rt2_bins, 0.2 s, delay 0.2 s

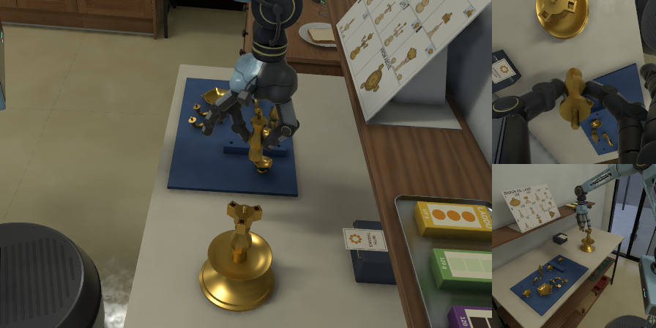R 636 -438 301, -1 -1 -100, -68 74 0, 24, tips 0 -24 175, 30 94 176, 0 23 178, -30 98 175. Camera 301 -1159 906, 31 70 -65, 94 -34 8

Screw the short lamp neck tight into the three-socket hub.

0 116 107 128 129 129 144 239 128 128 128 128 128 128 128 128 128 128 128 128
